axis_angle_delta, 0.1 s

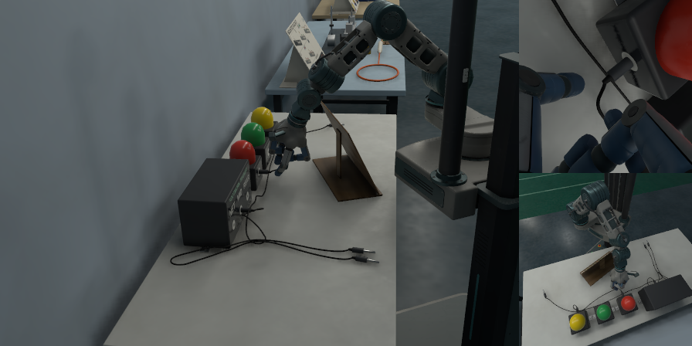R 387 456 70, 32 28 -91, 92 -33 22, 34, tips 0 -41 157, -24 0 99, 0 11 157, -21 0 125. Base. Camera -1146 994 833, 86 -27 -44, -32 -94 -6

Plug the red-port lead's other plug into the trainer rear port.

position: 2.2 -2.0 1.3; rotation: -0.52 -0.25 0.82 14.7; gripper: 3.4; thumb: 0.0 0.0 0.0; index: 0.0 0.0 0.0; middle: 0.0 0.0 0.0; ring: 0.1 0.0 0.0
base: 0.0 0.0 0.0
